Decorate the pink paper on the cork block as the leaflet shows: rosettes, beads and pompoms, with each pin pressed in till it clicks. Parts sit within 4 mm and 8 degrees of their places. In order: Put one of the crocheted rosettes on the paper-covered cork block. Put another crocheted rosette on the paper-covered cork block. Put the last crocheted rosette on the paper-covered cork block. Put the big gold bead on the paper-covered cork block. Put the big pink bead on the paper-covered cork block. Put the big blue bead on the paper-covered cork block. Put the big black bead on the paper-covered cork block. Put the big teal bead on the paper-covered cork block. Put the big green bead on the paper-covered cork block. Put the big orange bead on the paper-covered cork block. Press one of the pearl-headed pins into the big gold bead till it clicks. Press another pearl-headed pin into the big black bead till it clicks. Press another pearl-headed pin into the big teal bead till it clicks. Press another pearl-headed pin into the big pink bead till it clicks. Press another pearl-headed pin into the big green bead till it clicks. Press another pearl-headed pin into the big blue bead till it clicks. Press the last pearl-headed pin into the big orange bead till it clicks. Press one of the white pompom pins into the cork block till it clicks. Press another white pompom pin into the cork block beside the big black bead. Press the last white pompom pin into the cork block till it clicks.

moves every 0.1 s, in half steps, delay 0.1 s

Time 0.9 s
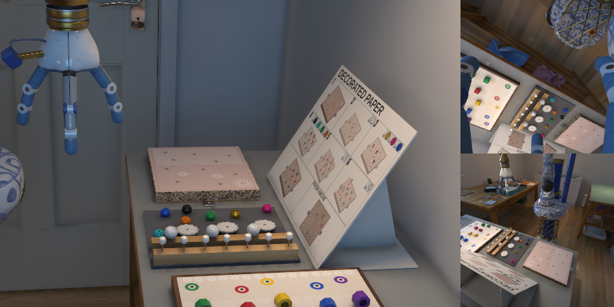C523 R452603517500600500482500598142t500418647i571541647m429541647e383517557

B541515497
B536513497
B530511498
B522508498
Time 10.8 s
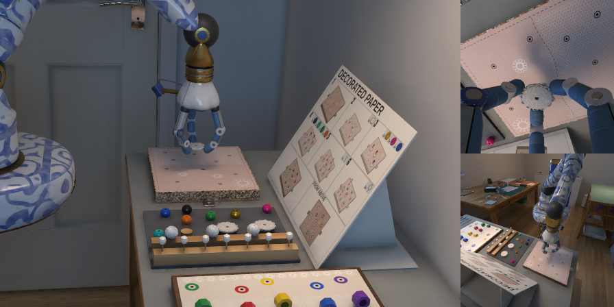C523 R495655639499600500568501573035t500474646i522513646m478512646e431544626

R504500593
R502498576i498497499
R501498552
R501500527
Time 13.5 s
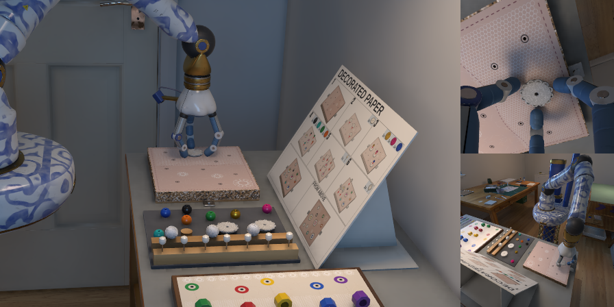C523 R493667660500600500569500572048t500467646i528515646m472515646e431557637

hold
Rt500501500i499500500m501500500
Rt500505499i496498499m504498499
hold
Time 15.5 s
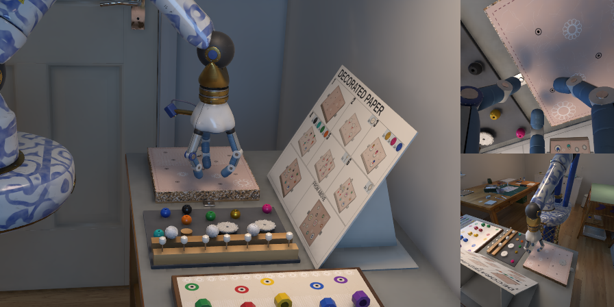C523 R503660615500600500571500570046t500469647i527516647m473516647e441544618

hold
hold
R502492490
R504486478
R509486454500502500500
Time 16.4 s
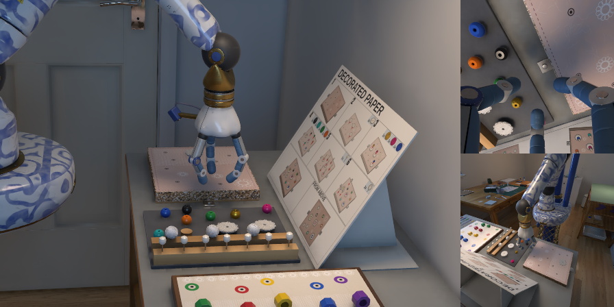C523 R506657600500600500572500569046t500469647i527516647m473516647e444542611

R520512403500504500500
R518516411
R517520421
R512522446
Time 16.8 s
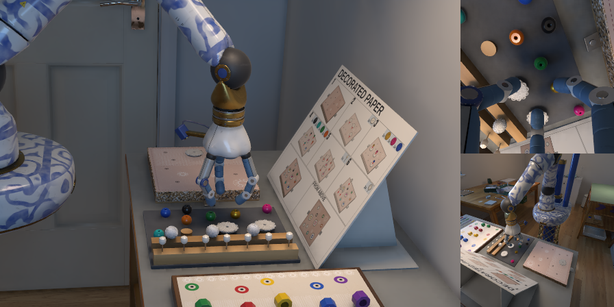C523 R510660580500600501574500568046t500469647i527516647m473516647e452545603

R505520472
R501512488
hold
hold
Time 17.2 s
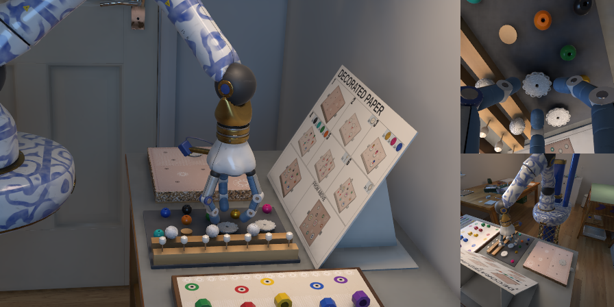C523 R512664572500600501574500568046t500469647i527516647m473516647e457547598

hold
R500506500
R500514500
R500522500
R498526501
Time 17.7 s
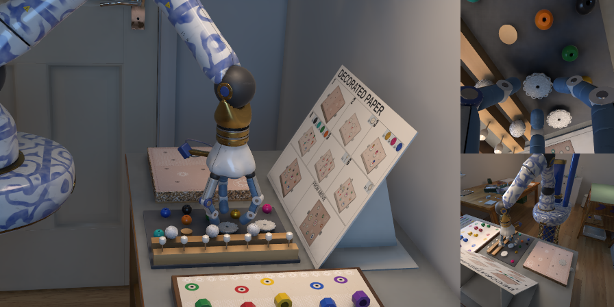C523 R512665572500600500574500568046t500469647i527516647m473516647e457548598

R498524501
R501516502
R500508500
R500504500
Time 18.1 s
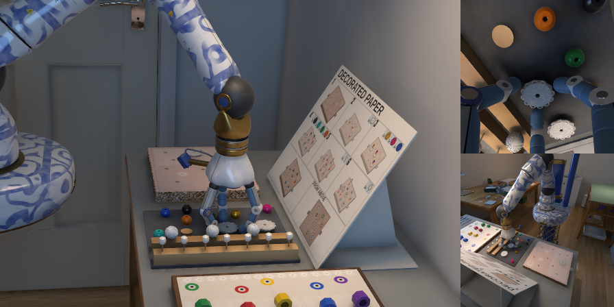C523 R512670572500600500574500568046t500469647i527516647m473516647e459550598

hold
hold
Rt500503500i498499500m502498500
Rt500506500i496497500m504497500
hold
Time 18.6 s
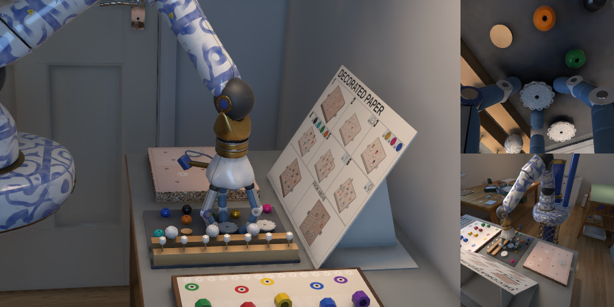C523 R512671572500600500574500568045t500469647i526515647m474515647e460551598

Rt500501500i499499500m501500500
Rt500504498i495498498m505498498
hold
Rt500504499i495497499m505497499
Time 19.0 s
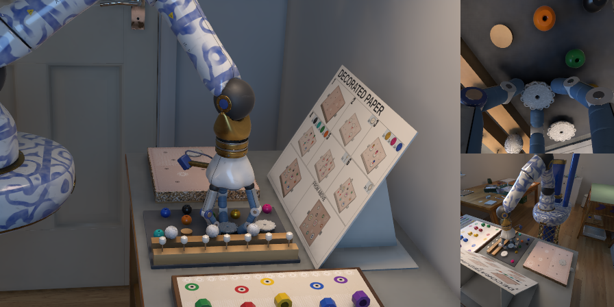C523 R512671572500600500574500568038t500473647i524514647m476514647e460551598

Ri496497499m504497499
hold
hold
R500496500
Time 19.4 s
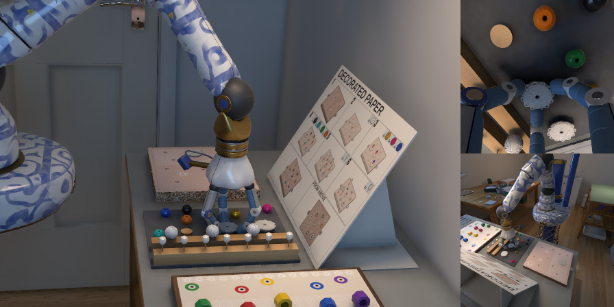C523 R512671572500600500574500568036t500475646i523513646m477513646e460551598

R500484500
R499470503
R494448519500502500500e468474521
R491434543500504500500
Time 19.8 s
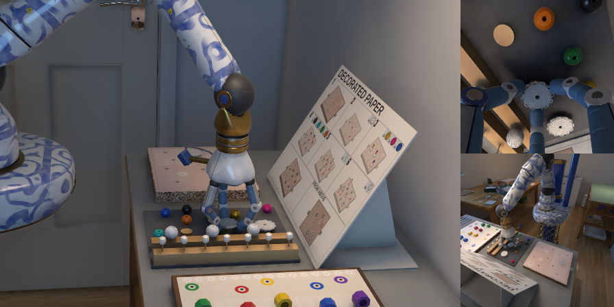C523 R512668572500600500574500568035t500475646i523513646m477513646e458549598

R485440574498508501500
R482460594498510501500
R480480606500512500500
R478492612500512500500
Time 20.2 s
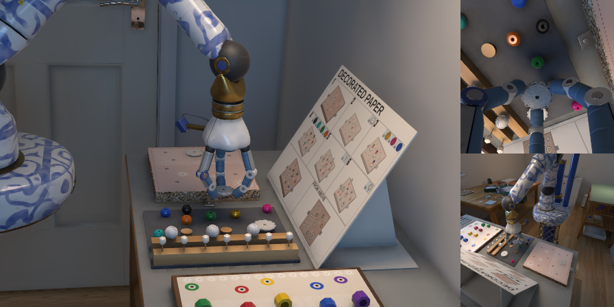C523 R509656586501600500577500564035t500475646i522512646m477513646e448543606

R478498612500512500500e464504556
R480500611501512502500e466510555
R478500612501512502500e466512550
R480500611502510499500e466514546
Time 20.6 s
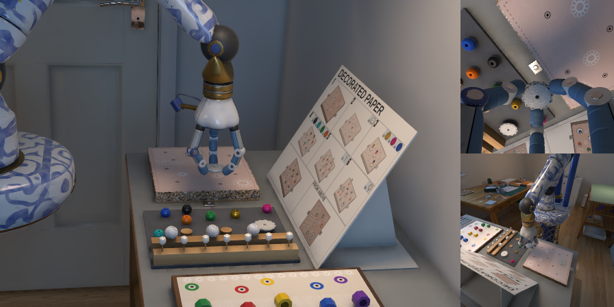C523 R505655610500600499583500557035t500475646i522512646m477513646e440543618

R480500606502510499500
R483500595502510499500i497500499m505499498
R488500570500508500500
R491500543
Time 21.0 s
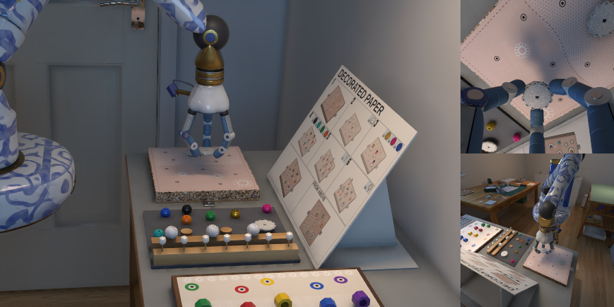C523 R500655632501600500587499550034t500475646i522512646m478513646e433546627

R496500522503502501500i496499499m503498499
hold
hold
R501498497
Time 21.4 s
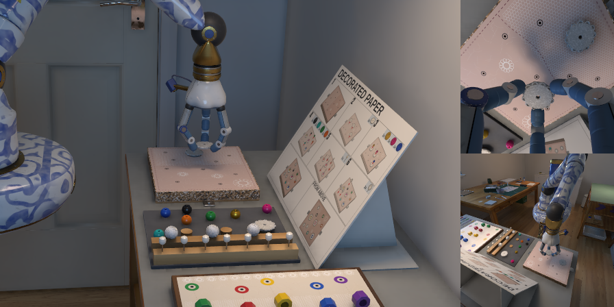C523 R499655639500600500588500548035t500475646i522513646m478513646e431547629

hold
hold
hold
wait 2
R499512498
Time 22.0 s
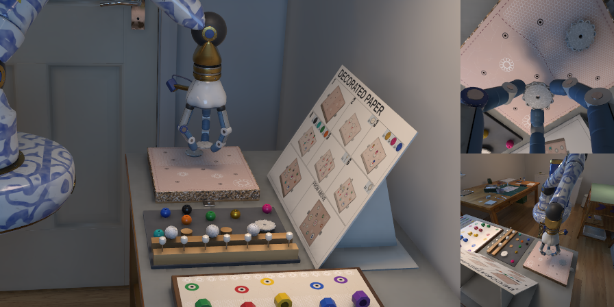C523 R499655638500600501588499548034t500475646i522513646m478513646e432547628

R499528498
R499544498
R499552498
R500542500e511524517
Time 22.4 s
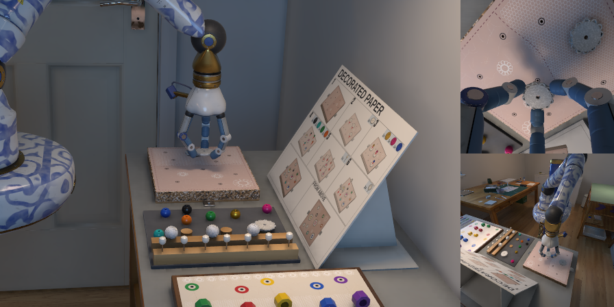C523 R499660638500600500588500548034t500475646i522513646m478513646e434549629

R500526500499500498500t500502499i498499499m503498499e505518513
R500512500t500501500i499499500m501499500
R500504500500500500500t500499500i501500500m499500500
Rt500498500i501501500m499501500
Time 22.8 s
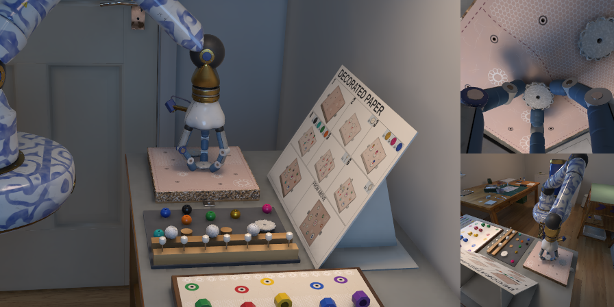C523 R499667638501600500588499548034t500475646i522513646m478513646e435553632

Rt500498500i502501500m498501500
Rt500497500i503502500m498502500
Rt500494500i506503500m495503500
Ri505503500
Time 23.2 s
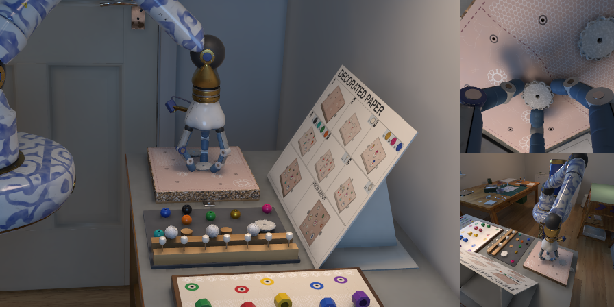C523 R499667638500600500588500548039t500473646i524514646m476514646e435553632

Rt500496500
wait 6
R498500501
hold
hold
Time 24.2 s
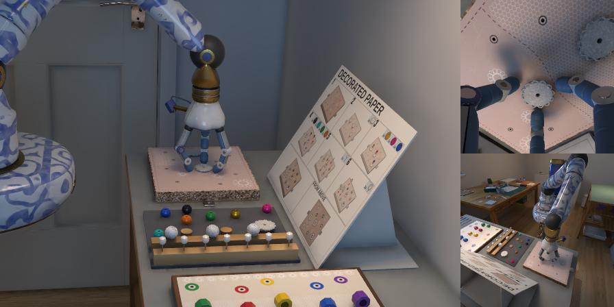C523 R499667638500600500588500548050t500467647i528517646m472517646e435553632

hold
R500488500
R503476496t500502500i498499500m501499500
R508468482t500503499i497498499m503498499
R517468464t500502500i499499500m501499500
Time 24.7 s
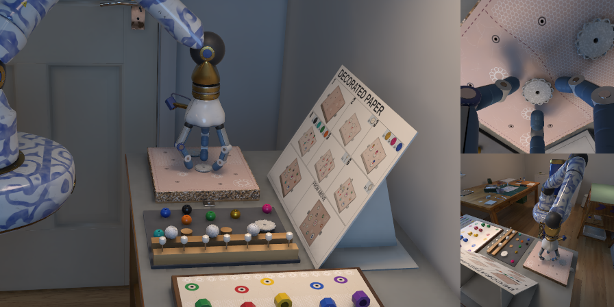C523 R499665638501600500588499548049t500467646i528517646m472516646e435552631

R530474441t500502499i498498499m503498499
R539482420t500502500i497498500m503498500
R545490410t500499501i500500501m500500501e539500468
R546496407t500499501
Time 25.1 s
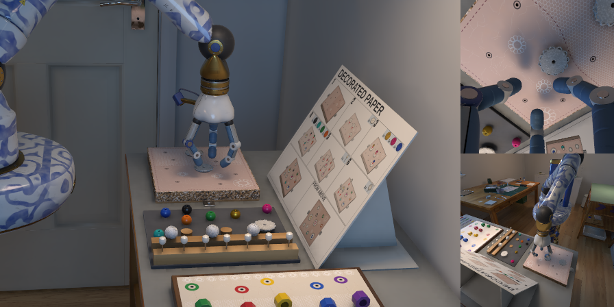C523 R505659627500600500588500548043t500470646i526515646m474515646e438548625

R546500407
R546500407m499501500
R546498407
R546500407e544518460
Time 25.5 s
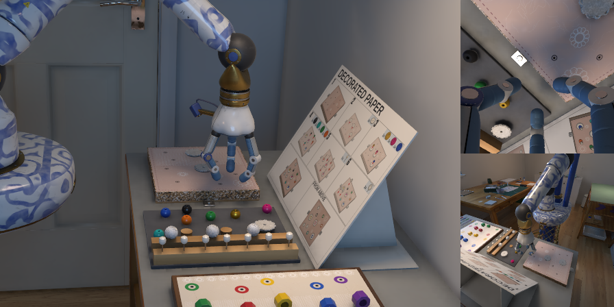C523 R515659607500600500588500548045t500469647i526515647m474515647e448550617

R546502407e544522460
R543504411e544522458
R540508417
R536514428
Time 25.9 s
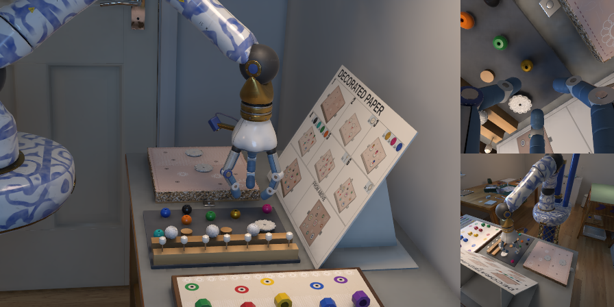C523 R524659588500600500588500548045t500469647i526515647m473516647e458554608

R525518450
R513518473
R504510491
hold
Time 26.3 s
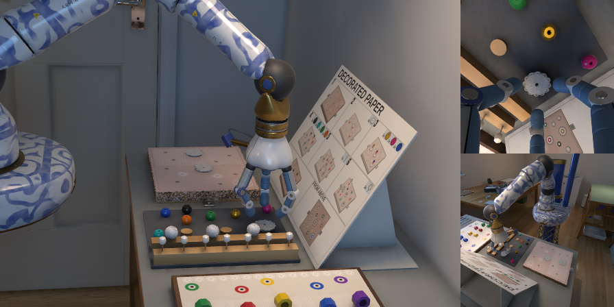C523 R530663576500600500588500548045t500469647i526515647m473516647e464558601

hold
hold
R500508500500498500500
R500516500
R501526502
